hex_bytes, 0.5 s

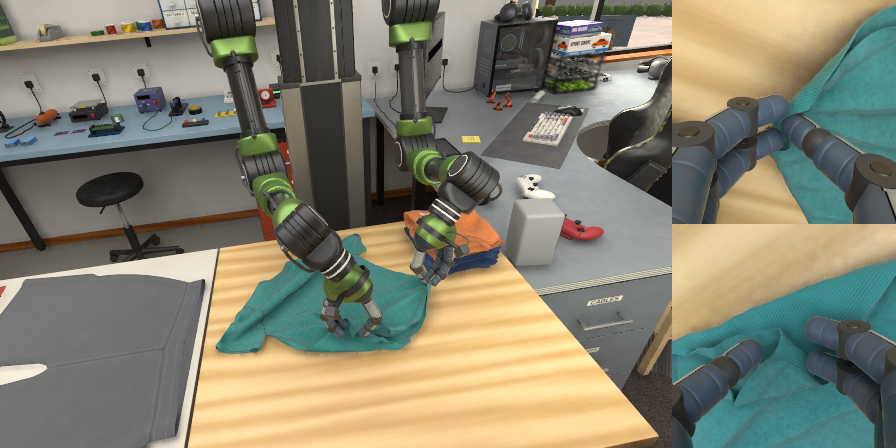R -9 588 523, 3 100 -1, -96 3 29, 26, tips 0 -22 145, 12 21 147, -12 21 147. L 162 570 640, -6 100 -3, -91 -6 -41, 0, tips 0 7 147, 12 -6 147, -12 -6 147. Base. Camera 632, -4 55 84, 100 7 0

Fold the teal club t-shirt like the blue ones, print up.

80080A869800800800CA1800800800800800800800800800800800800800800800FFF800800800800800800800800800800800800
